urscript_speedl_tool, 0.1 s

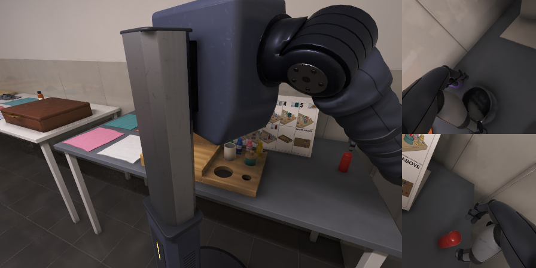R 631 398 706, 0 100 0, 63 0 77, 60, tips 15 9 125, 24 84 126, 7 84 126, -10 40 66, -21 39 60. L 24 476 1133, 0 100 1, -64 1 -77, 96, tips 15 11 123, 21 -105 124, 4 -106 126, -13 -106 122, -28 -103 103. Base. Camera 534, -1 43 90, 100 2 0

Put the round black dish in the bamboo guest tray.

speedl(in_tool([0.000, 0.000, 0.000, 0.00, 0.00, 0.00]), a=5) # right
rq_move(96) # right
set_thumb([0.000, 0.000, 0.000]) # right
set_index([0.000, 0.000, 0.000]) # right
set_middle([0.000, 0.000, 0.000]) # right
set_ring([0.000, 0.000, 0.000]) # right
set_little([0.000, 0.000, 0.000]) # right
speedl(in_tool([-0.001, 0.000, 0.055, 0.00, 0.00, 0.00]), a=5) # left
rq_move(0) # left
set_thumb([0.000, 0.000, 0.000]) # left
set_index([0.000, 0.000, 0.000]) # left
set_middle([0.000, 0.000, 0.000]) # left
set_ring([0.000, 0.000, 0.000]) # left
set_little([0.000, 0.000, 0.000]) # left
set_base([0.000, 0.000, 0.00])
